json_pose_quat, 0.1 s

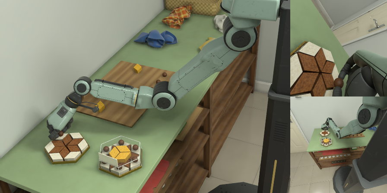R 779 302 845, 42 -10 -90, 22 98 -1, 10, tips 23 35 129, 24 75 130, 8 53 80, -13 50 72. Base. Camera -228 1336 1996, 39 -72 -58, -90 -42 -8
{"arm": {"position": [0.779, 0.302, 0.845], "rotation": [0.218, 0.106, 0.970, -0.028], "gripper": 0.010, "thumb": [0.023, 0.035, 0.129], "index": [0.024, 0.075, 0.130], "middle": [0.008, 0.053, 0.080], "ring": [-0.013, 0.050, 0.072]}, "base": [0.000, 0.000, 0.000]}

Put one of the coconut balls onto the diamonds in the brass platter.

{"arm": {"position": [0.802, 0.332, 0.845], "rotation": [0.223, 0.085, 0.971, -0.019], "gripper": 0.007, "thumb": [0.022, 0.037, 0.127], "index": [0.024, 0.072, 0.129], "ring": [-0.013, 0.049, 0.072]}}
